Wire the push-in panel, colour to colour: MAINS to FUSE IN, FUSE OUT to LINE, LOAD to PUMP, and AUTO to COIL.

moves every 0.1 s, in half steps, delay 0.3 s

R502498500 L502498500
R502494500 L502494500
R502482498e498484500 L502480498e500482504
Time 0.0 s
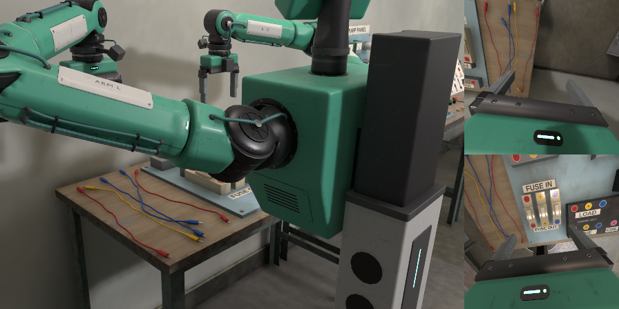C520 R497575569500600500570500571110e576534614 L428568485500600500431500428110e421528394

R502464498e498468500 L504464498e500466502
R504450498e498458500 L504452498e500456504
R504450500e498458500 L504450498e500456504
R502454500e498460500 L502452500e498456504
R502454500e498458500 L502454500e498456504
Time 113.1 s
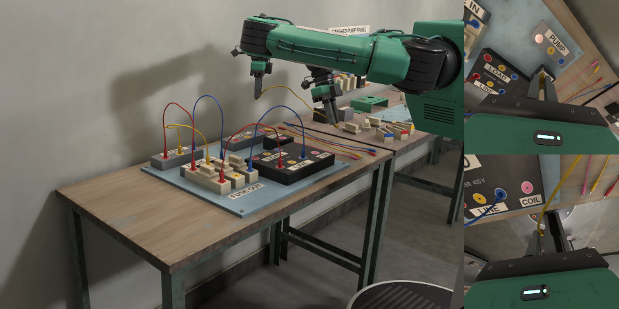C520 R592600602526593475570500572011e650542673 L529587640499600501520499598011e525526547

R450448475516474524500 L477472393496488479500
R450450475513474526500 L479474395498488480500
R449452473513474526500 L479476395498490480500
R447454470511474527500 L479482393498490480500e505512412
R445458468509474527500 L479484395498488480500e511508411
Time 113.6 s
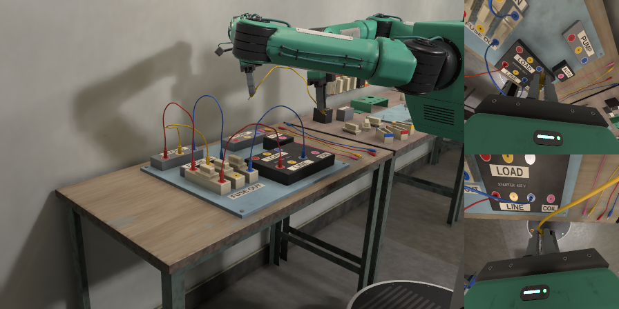C520 R578586595509599495550500586011e640528662 L522578612518598499508499600011e520527520

R441470468509474529500 L479490395498488478500
R441488468507474529500 L479496395498488478500
R456520475505474529500 L477506395500488478500
R475552485505474529500 L476518401500488480500
R492568495503474530500 L481542414500488480500
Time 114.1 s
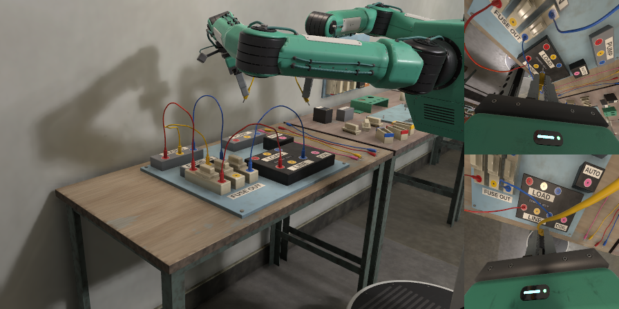C520 R562575587485599504528500596011e634519653 L516574584537593501498499600011e523530494

R502570500501476530500 L487564432502488478500
R504568502501476528500 L493586455502488478500
R504568500501474528500 L499598476502490480500e500518496
R504574500497474528500 L501604490504490482500e495516512
R506576501495478526500 L504602498503490486500e492520519
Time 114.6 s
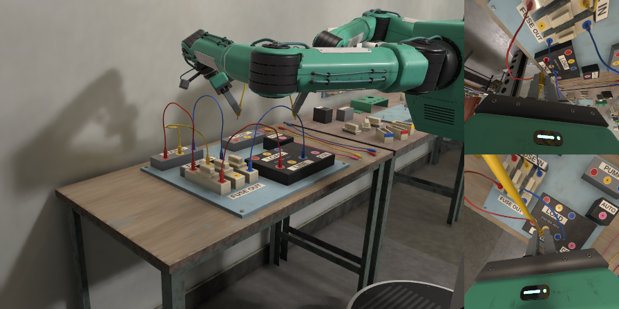C520 R555586583461592502506500600011e635526656 L511581561553585507487500599011e529537476

R506566499498486518500 L504584500501494492500e490518523
R504550498499492508500 L504560500
R502526498 L502530500
R504508500
hold
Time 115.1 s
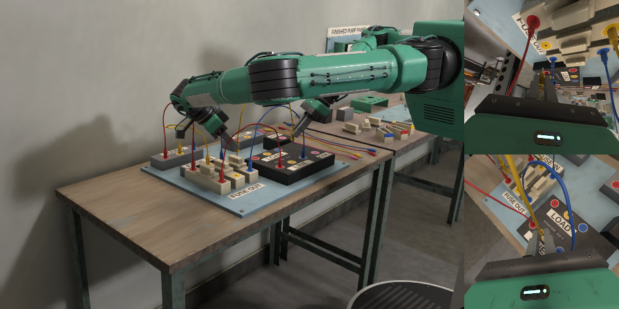C520 R556608583440579490483500599011e639540663 L510610556566574514478501598011e528542477

hold
hold
hold
L504496500
R504498502 L506496503502500498500
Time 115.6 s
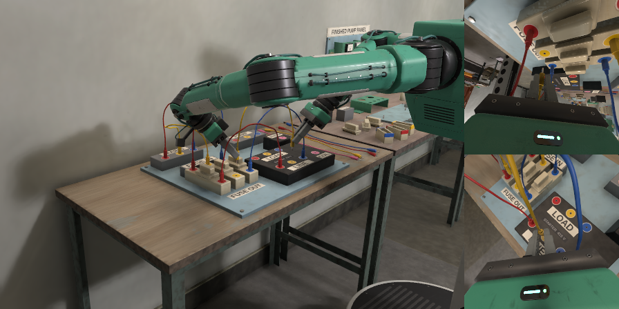C520 R556611583439579489482500598011e640543663 L510614556565574515478500598011e528543478

hold
L504498500500500500500
hold
hold
R504514502 L500510498
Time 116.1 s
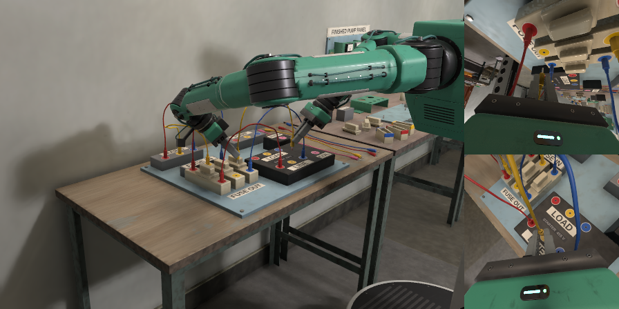C520 R556611584439579489482500598011e640543664 L510614557566573515478500598011e528543478

R506530505500500502500 L498524496
R506536503 L500532496
R504530500 L502528498
R502522498 L502522498
R502516500 L502516498
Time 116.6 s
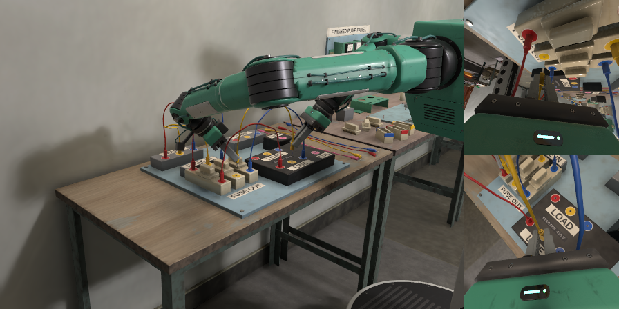C520 R557616584439578489482500598011e640545664 L510617556566574515478500598011e527544479

R504512500 L502510500
R504508500 L502508500
R502510500 L502510500
R502514500 L502512500
R502516500 L504516500
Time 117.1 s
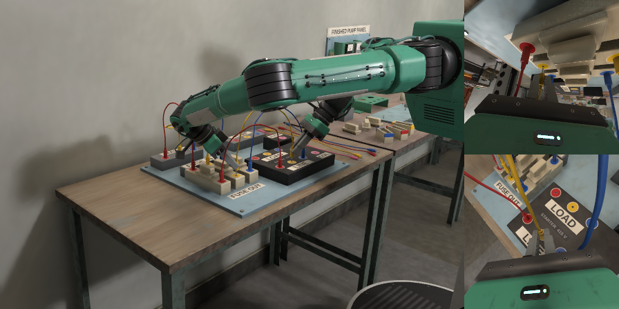C520 R557621584439578489482500598011e640550663 L510623556566574515478500598011e527545480

R502518500 L504518500
R502514500 L504514500
hold
hold
R502518500 L504518500
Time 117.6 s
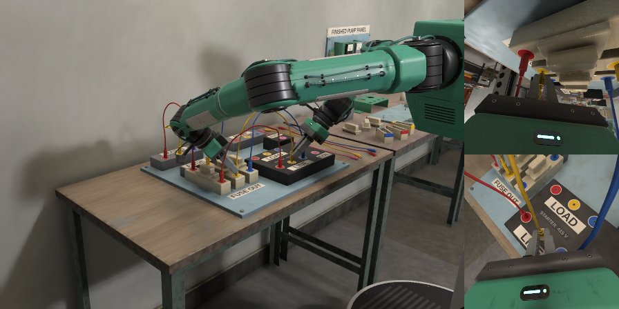C520 R557624584438578489482500598011e640552663 L510626556566573515478500598011e526546482

R502528500 L504526498
R502534500 L504534498
R500536500 L504536498
R500536500 L502534498
R500528500
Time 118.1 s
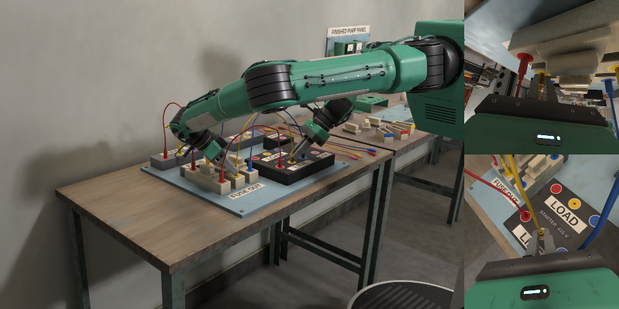C520 R557625584437577489482500598011e641554663 L510627556567573515478500598011e526547483

R502512500 L502512498
R502498500 L502498498e503488490
R502496500 L502494498
hold
hold
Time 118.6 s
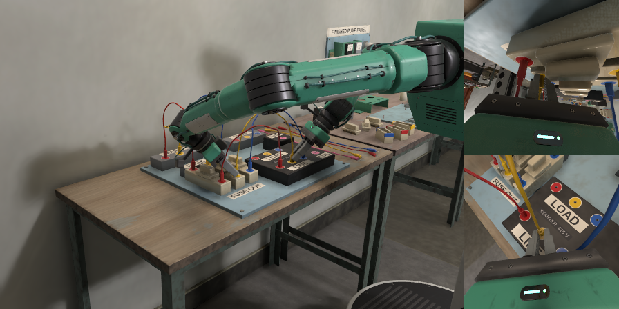C520 R557627584437577488482500598011e641555663 L510628556567572515478500598011e526548484

R502496500502502500516 L502494498500500502516
hold
R504496498500500500500
hold
R504496500 L500496502
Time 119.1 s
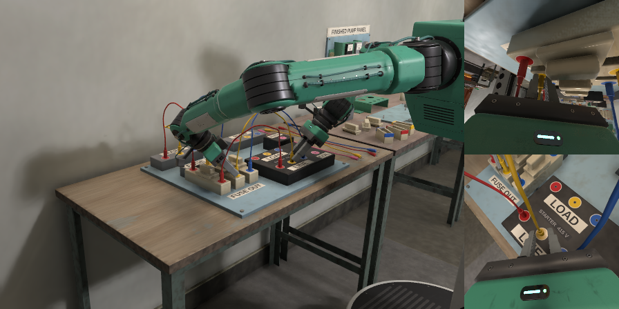C520 R557627584439578489483500598027e640554663 L510628556566573515478500598025e526547482

R516482502 L484478496
R528464505 L469456493500500502500
R534442506500502498500 L468426495500500504500
R532426503500502496500 L476406498499504506500
R524416499503506488500 L488396499497508510500
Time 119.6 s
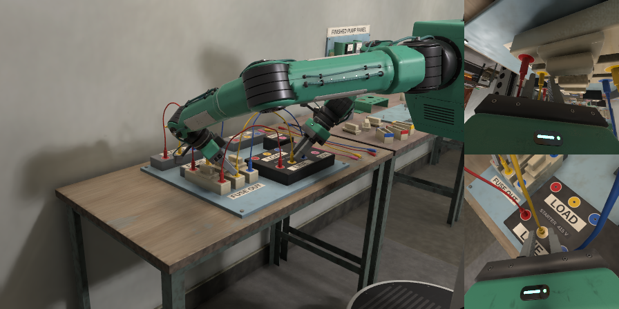C520 R559624584439579489482500598027e641552663 L507625555566574515478500598027e526546482

R517414496504512480500 L498394502497512514500e501472492
R509414493502514476500e488456485 L504394504498516516500e500470496
R507414495501514474500e485438474 L505394507498518518500e498470500
R506416497501516472500e483430470 L507396513498518520500
R504412500503516474500e485438470 L508398523498518520500
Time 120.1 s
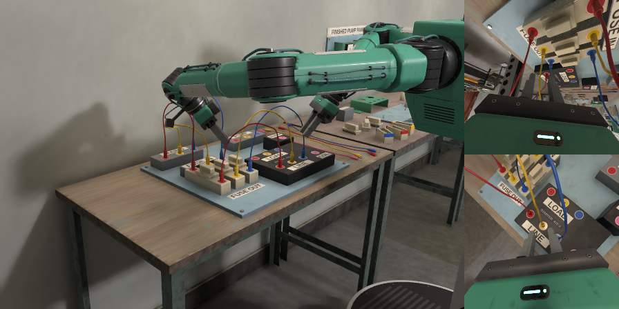C520 R564603585447585495489500599027e641536665 L502600555560579510484500599027e527541479

R507422513501516474500e494456481 L515416546498518520500
R513432532499516474500 L521438571500520520500
R529466553497516472500 L527468589500520520500
R543502567497516474500 L532492598502518518500
R551526570497514474500 L534508600502518518500
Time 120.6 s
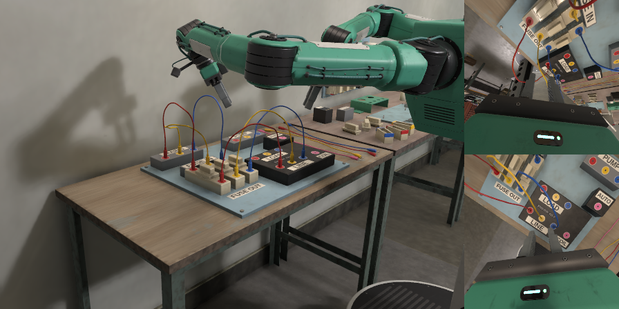C520 R565582586469595501504500600027e638521659 L504575563545589500501500600027e526533481

R556536564497514474500 L536516598504520521500
R558538560497516474500 L536522596506520521500
R558538558497516474500 L536524596506520521500e492488580
R558538556495516473500 L536526596506520521500
R563540555493514473500 L538526598506520521500
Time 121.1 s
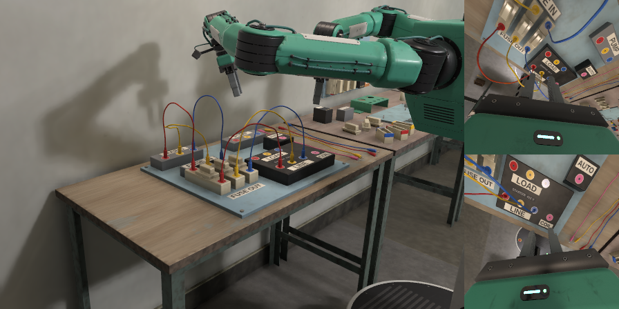C520 R577585603494600500518501598027e645522667 L512575589527596494519500598027e521529500

R563538555493514473500 L538528596508520519500
R563536553493516475500 L538526596510522519500e505498585
R563534551493516475500e541528532 L538528595510522519500
R565532549491514475500e543524531 L540526597510522519500
R565532549489514475500 L540528597512522519500
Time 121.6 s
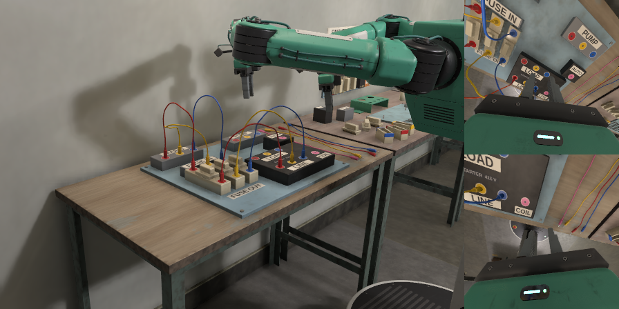C520 R593595618518598494531500595027e655530677 L521583615508600496538500593027e520528522

R565534549489516475500 L540528597512522519500
R565530547489516475500 L540524597514522520500
R566530545488514477500 L542526597514522518500e526512583
R566528545488514477500 L542524597514522518500e530510582
R568528545486514476500 L542524599516524518500e532514578
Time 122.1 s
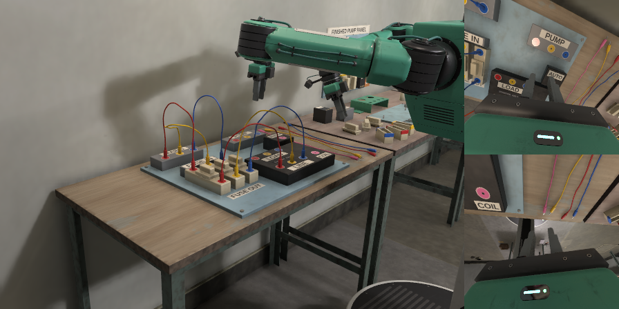C520 R610605632538590480545500589027e667537686 L531591642491599506556500583027e524528544

R568530543484514476500 L542524599516524516500e534520574
R566530541484516478529 L542522599516524516529e538522574
R566532539486514478500 L544522599519526514500e539522568
R565536537486512480500 L544522599521526514500
R555548530490510485500 L542518599521524514500
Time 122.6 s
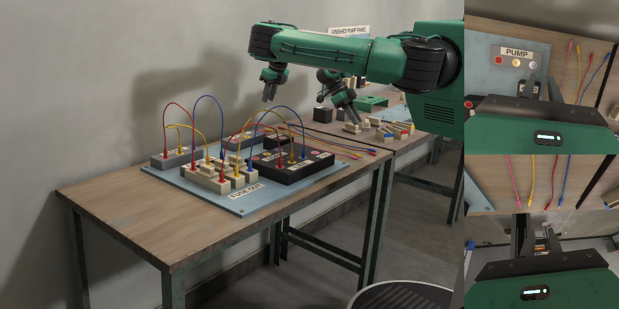C520 R627613644553576463557501582030e682545692 L541598669479595522573500569027e531531565

R544556521493506491500 L544518599521526512500
R525542511 L544514601521526510500
R508518501500500498500 L544512599521526510500e554528558
R500504496 L544508599519522510500
L542504595517518508500
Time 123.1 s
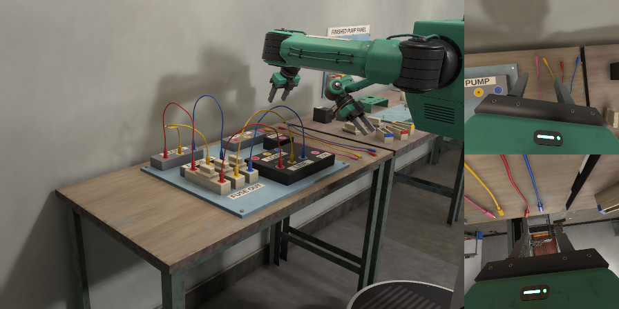C520 R642625652558564450564501577056e694554695 L553604696475586544587500549056e542538582

L534502576512512503500
L523498553506506501500
L509496527
hold
hold
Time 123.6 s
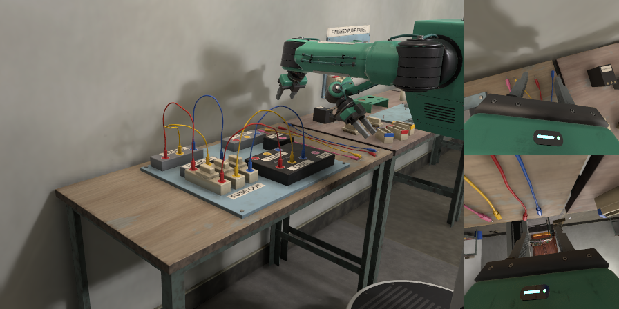C520 R642627652559564451564500577056e694556694 L564606721479578558594500534056e558545597

hold
hold
hold
R500498496 L499498494
hold
hold
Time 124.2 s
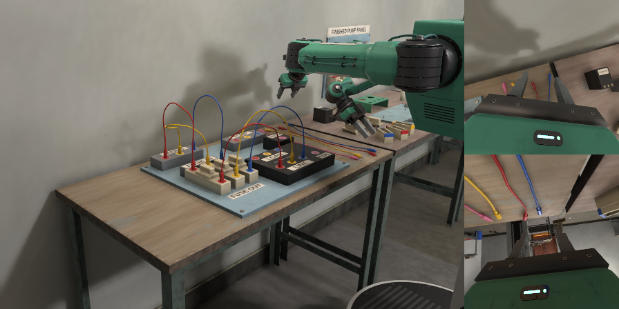C520 R642627652559564451564500577056e694556694 L564606723479578559594500534056e562546600

hold
R505518494500500500471
R511534491
R513542489500498500500e492520495
R511540491
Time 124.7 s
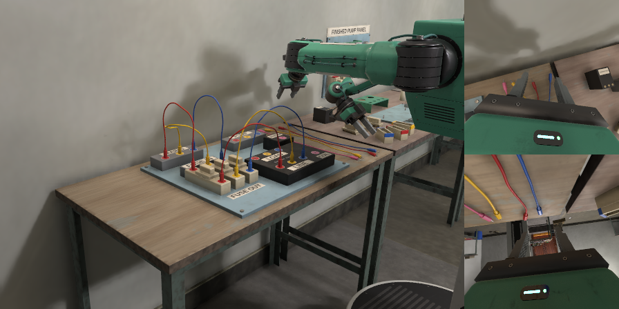C520 R642627652559564451564500577053e694556694 L564606723479578559594500534056e562546599

R509534493
R505530494
R502528496500498500500
R500524498
R500514498
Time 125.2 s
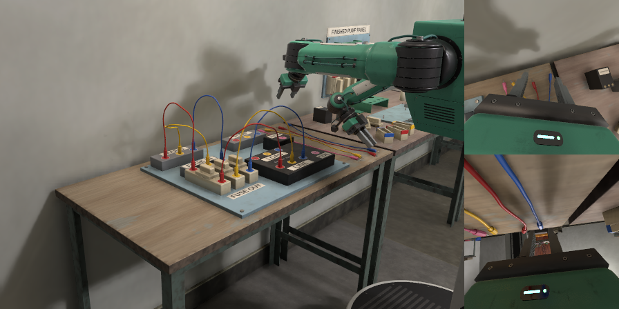C520 R645638650559564451563500577027e694561694 L564606723479578559594500534056e562546599

R500508498502500502473
hold
hold
hold
hold
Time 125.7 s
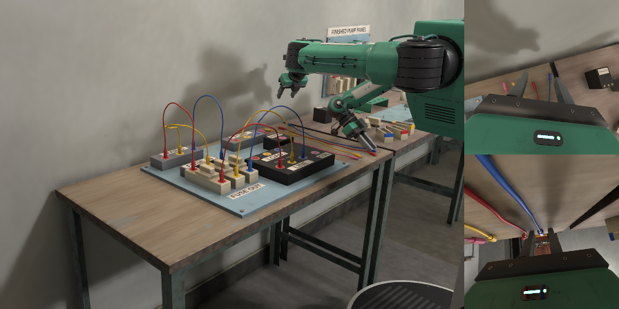C520 R645641650560564452563500578020e693563693 L564605723479578559594500534056e562546600

hold
R498492496504500504500 L506510505504500502500
R498476498507502509500 L513524511510500503500
R494468501512502517500 L520536518516500504500
R491472505518500524500 L524538523519500506500
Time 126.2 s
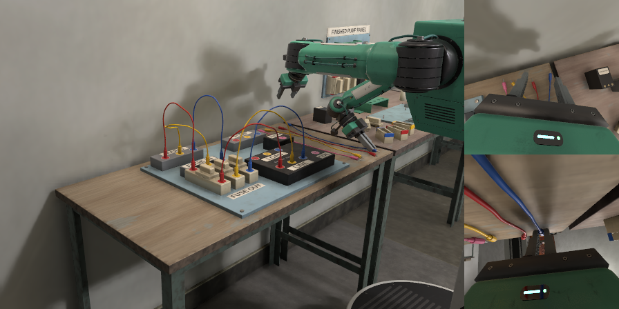C520 R645641650560564452562500578011e693563693 L564606723479578559594500534056e562546600

R491478507521500526500e523464510 L528546523521500508500
R489478509521502526500 L526548525521500508500
R489478509521502526500 L524548525521500508500
R489480507520500524500 L524544523521500506500
R489482505516500520500 L520530516516500504500
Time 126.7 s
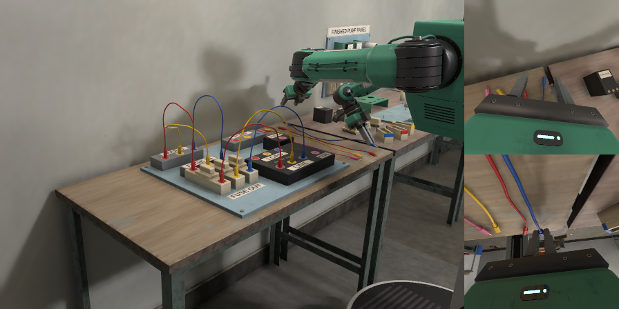C520 R643635652546581463563500578011e699556696 L570617729475567570594500534056e567554602

R492484503512500515500 L509518507508500503500
L504506502
R498496498504500502500
R500498498 L500498496
hold
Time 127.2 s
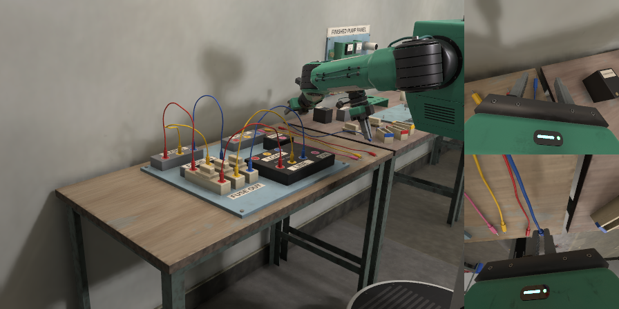C520 R641630654529592475563501577011e706549697 L574626735472556578594500534056e576564605

R500498498
hold
R494498495 L493498491 B500499499
R485498490500498500500 L478498484500498500500e486494495 B500497495
R476500483500496500500 L461496472500494500500 B500494490
R468500479500494500500 L449496465500494500500 B500492485
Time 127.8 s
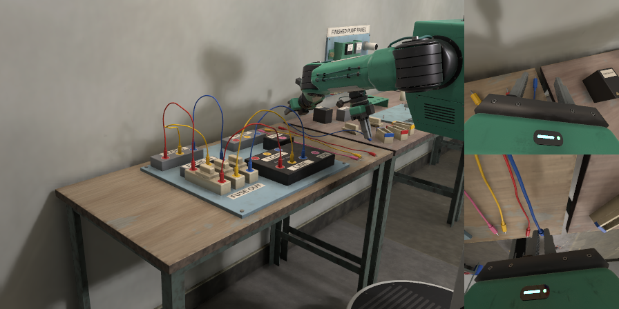C520 R641630654529593476563500577011e707549697 L575626735472556578594500534056e576564605

R460498476500494500500 L442498460500494500500 B500490483
R458498476500494500500e448500493 L440498460500492500500 B500490482
R464498478500494500500 L446498462500494500500 B500491484
R472498483500494502500 L459498470500496500500 B500493487
R481498488 L474498481 B500496492
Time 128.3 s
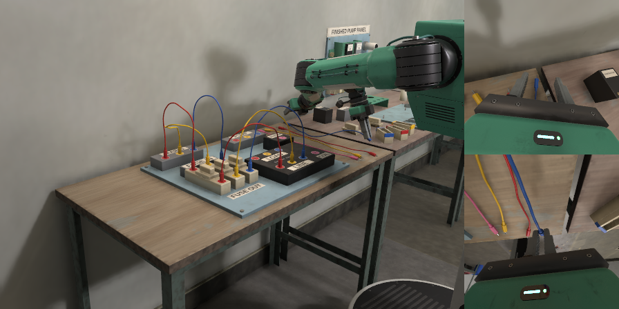C520 R640630654530592476564500577011e707550697 L574626735472556578594500534056e571562606

R493498493 L491496491500498500500
hold
hold
hold
hold
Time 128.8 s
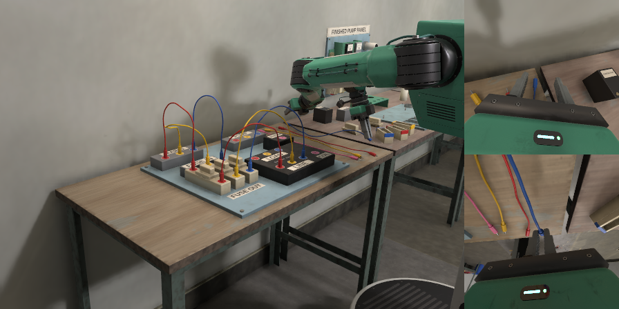C520 R641630654529593475564501577011e708550697 L575626735472556578594500534056e568562608

L494514501500496500471
L489532505500492500500
L487540505500490500500
L489536505502492500500
L492532503502494500500
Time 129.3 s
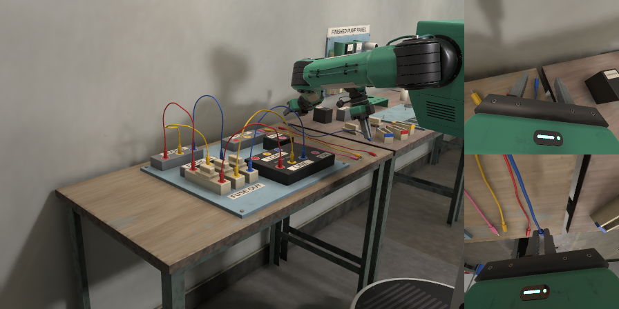C520 R641630654529593475564501577011e708550697 L573629735470556577593500536046e569562608

L496526500500496500500
L498524498
L500522498
L500514496
hold
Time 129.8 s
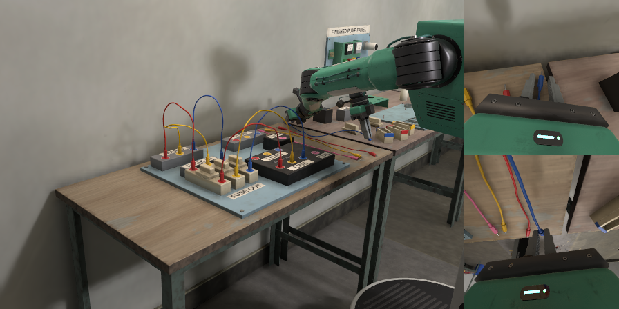C520 R641630654529593475564501577011e708550697 L571638737466556576591500541027e577570610

hold
L498504496500500498473
hold
hold
hold
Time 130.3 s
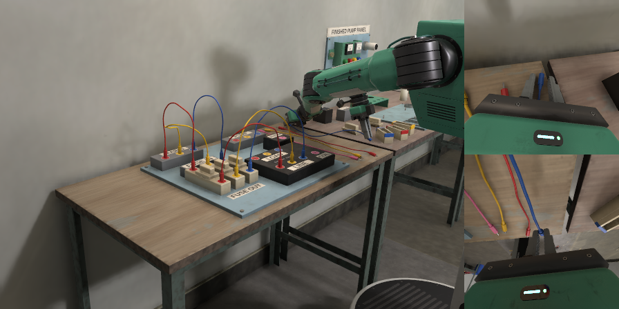C520 R641630654529593475564501577011e708550697 L571640737465555576591500541027e579572611

L506504499
hold
hold
R485492490 L504478498
R469486485504498504500 L501452494496500498500
R458476480507494509500 L480432478488492495500
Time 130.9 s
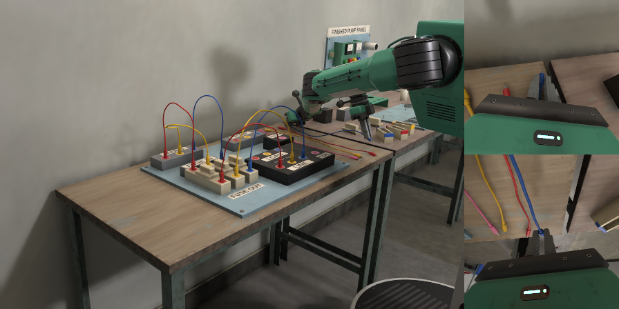C520 R641630654529593475564501577011e708550697 L570640737465555576591500542011e578572610

R452466477511490513500 L470430461479486490500
R450460477512488515500 L463440450475480487500
R452460481512488517500 L466452444473478485500
R454462483510488517500 L470462441474478483500
R454462483510486517500 L474468439474480481500e473464487
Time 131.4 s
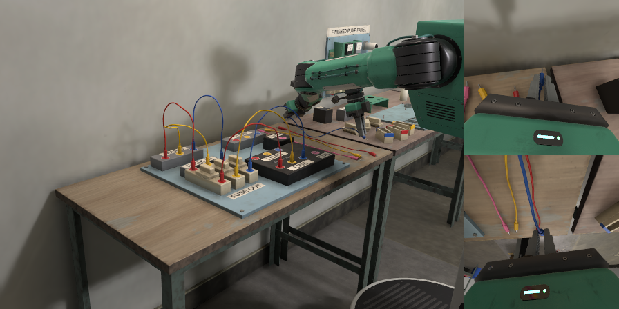C520 R633626651524595481560501580011e701548696 L568629733464563569589500546011e570562609

R452462481510486517500 L474472437474478481500
R450462481510488517500 L477472435476476481500
R448462482510488519500 L481476436478476480500
R448466480510486519500 L479480435478476480500
R446468480510486519500e467476487 L482482438478476480500
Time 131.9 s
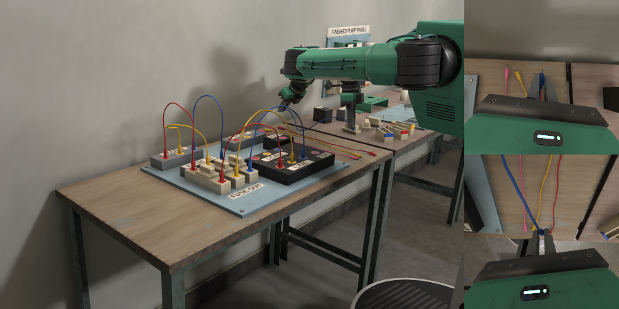C520 R619616646511599493550501587011e693541694 L559619718464582545578500563011e561551604

R444470480510488519500 L482484440480476478500
R442474478508488519500 L484484440482476478500
R440476478506486519500 L486486440482476476500
R440478478506486519500 L488486442484476476500
R440480476506486519500 L488488446484476476500
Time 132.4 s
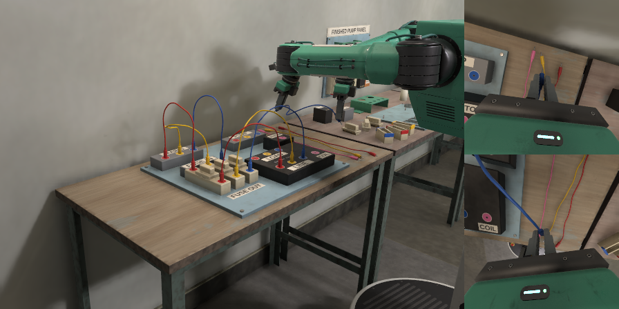C520 R605607642494600502539500592011e684535690 L555614702474594521562500578011e554548599

R440484476506488521500 L488490446486474476500
R438486475506488521500 L487490448489474475500
R439490471506486521500 L487490450489474475500e481506474
R437492469506486521500 L487492452491474475500e480504476
R437494471504486521500 L489490455493474475500
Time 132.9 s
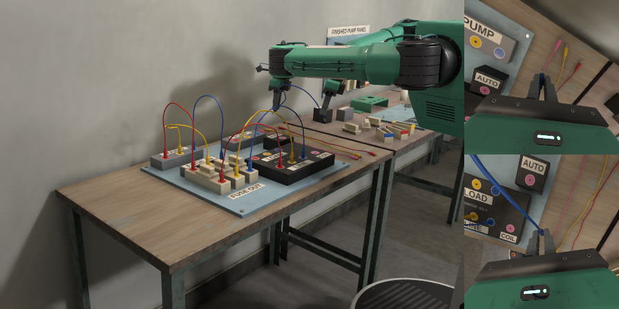C520 R588602636476597506527501596011e675534686 L551611687493600504542500591011e547548592

R439496469504486521500 L486492456493474475500
R441500470504486521500 L484494460495474475500
R441502468502486520500 L484494462497474474500
R441506464500486520500 L481494466497474474500
R444510462502486520500 L479496470499472476500
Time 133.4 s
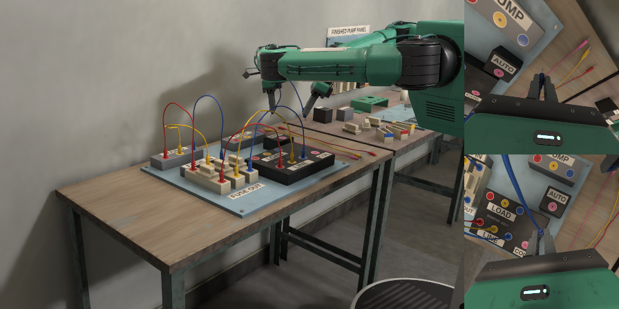C520 R570600628458591506515500599011e666536680 L547609675517599497519500598011e540550583

R448514462502486520500 L479498474501472476500
R454522463500486520500 L476498477503472474500
R465536468500488516500 L469502485503472474500
R477546473499492510500 L467506490502474478500
R489534487499496506500 L472518497504482484500
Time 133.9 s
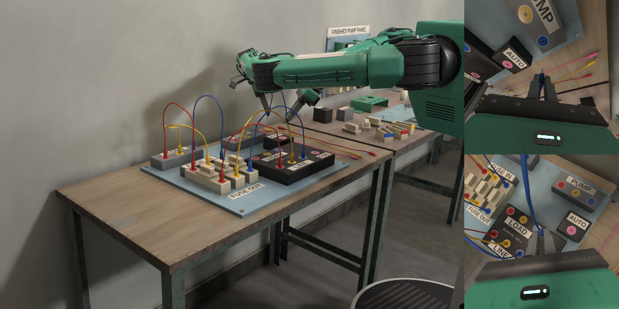C520 R554603619442582501501500600011e658542674 L541609666539592503494500600011e535555572

R501518494 L478526502503488490500
R504504500 L490520501
L500506500
hold
hold
